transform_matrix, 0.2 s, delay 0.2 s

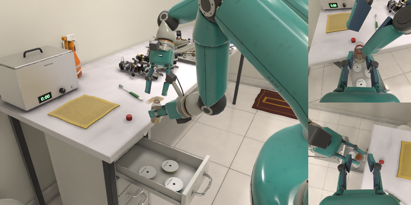R 565 -54 391, -12 52 -85, 97 24 1, 44. L 555 -48 318, 84 -22 -50, -26 -97 0, 33. Camera 199 549 724, 46 -75 -47, -85 -53 0
right matrix: -0.206 0.971 -0.122 0.565 0.821 0.239 0.518 -0.054 0.533 0.007 -0.846 0.391; gripper: 0.044
left matrix: 0.479 -0.261 0.838 0.555 -0.133 -0.965 -0.225 -0.048 0.867 -0.004 -0.498 0.318; gripper: 0.033

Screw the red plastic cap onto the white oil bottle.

right matrix: 0.008 1.000 0.022 0.623 0.813 -0.019 0.582 -0.074 0.582 0.014 -0.813 0.361; gripper: 0.046
left matrix: 0.479 -0.261 0.838 0.555 -0.133 -0.965 -0.224 -0.048 0.867 -0.004 -0.497 0.318; gripper: 0.023
